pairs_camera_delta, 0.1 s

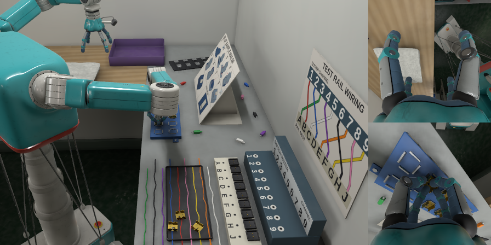R -110 -10 1447, -2 82 57, -6 -57 82, 22, tips 0 -17 123, 10 0 119, 0 18 123, -8 0 119. L -390 -345 1502, -2 82 58, 73 41 -55, 126, tips 0 73 123, 73 0 123, 0 -73 123, -73 0 123. Base. Camera 870, 2 -81 -58

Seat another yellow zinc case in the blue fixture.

R: position x=+0 y=+4 z=+3 rotation rx=+0.0 ry=-0.2 rz=-0.1 grip=-15 thumb thumb_x=+0 thumb_y=+5 thumb_z=-2 index index_x=+0 index_y=+0 index_z=+0 middle middle_x=+0 middle_y=-8 middle_z=-3 ring ring_x=+0 ring_y=+0 ring_z=+0 | L: position x=+0 y=+0 z=+0 | base forward=+0 left=+0 turn_left=+0.0
